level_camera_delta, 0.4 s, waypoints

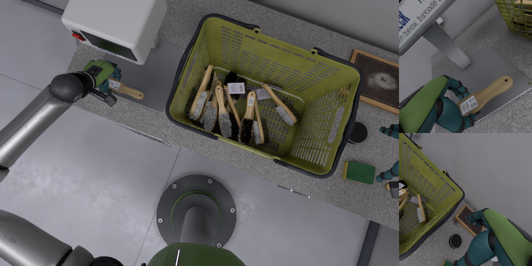R 445 619 17, 0 100 -1, 20 1 98, 96, tips 15 -12 123, 21 106 124, 4 106 125, -13 107 122, -28 104 102. L -276 838 252, -4 100 -9, -36 -9 -93, 33, tips 15 -23 124, 23 -70 125, 6 -71 125, -10 -42 56, -22 -42 51. Camera 945, 1 99 11, 100 -1 0

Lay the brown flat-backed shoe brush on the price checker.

R500500500500500500500 L522551546497500500486t502481496i499511498m500508498r500500500l501501500
